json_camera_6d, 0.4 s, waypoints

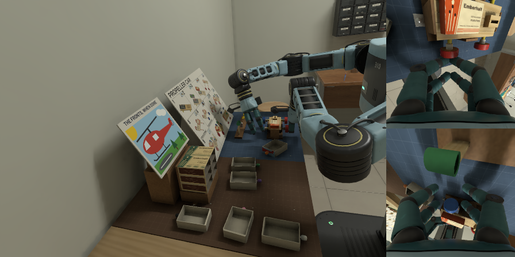R 267 2 913, 36 93 -2, 33 -11 94, 41, tips 19 -29 131, 19 28 131, -19 29 131, -19 -29 131. L 399 -3 861, 28 56 78, 21 -83 52, 0, tips 18 4 130, 19 -9 130, -19 -6 131, -19 6 131. Base. Camera 450, -14 -90 -41
{"right": {"position": [0.267, 0.002, 0.913], "rotation": [-0.875, 0.341, 0.342, 0.326, -0.106, 0.939], "gripper": 0.041, "thumb": [0.019, -0.029, 0.131], "index": [0.019, 0.028, 0.131], "middle": [-0.019, 0.029, 0.131], "ring": [-0.019, -0.029, 0.131]}, "left": {"position": [0.399, -0.003, 0.861], "rotation": [-0.937, -0.018, 0.349, 0.209, -0.829, 0.518], "gripper": 0.000, "thumb": [0.018, 0.004, 0.130], "index": [0.019, -0.009, 0.130], "middle": [-0.019, -0.006, 0.131], "ring": [-0.019, 0.006, 0.131]}, "base": [0.000, 0.000, 0.000]}

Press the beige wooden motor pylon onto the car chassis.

{"right": {"position": [0.261, -0.014, 0.915], "rotation": [-0.875, 0.342, 0.342, 0.326, -0.106, 0.939], "gripper": 0.042, "thumb": [0.019, -0.029, 0.131], "index": [0.019, 0.029, 0.131], "middle": [-0.019, 0.030, 0.130], "ring": [-0.019, -0.029, 0.131]}, "left": {"position": [0.405, -0.004, 0.856], "rotation": [-0.937, -0.018, 0.349, 0.209, -0.829, 0.518], "gripper": 0.000, "thumb": [0.019, 0.002, 0.129], "index": [0.019, -0.004, 0.129], "middle": [-0.019, -0.002, 0.129], "ring": [-0.019, 0.003, 0.129]}, "base": [0.000, -0.001, 0.000]}
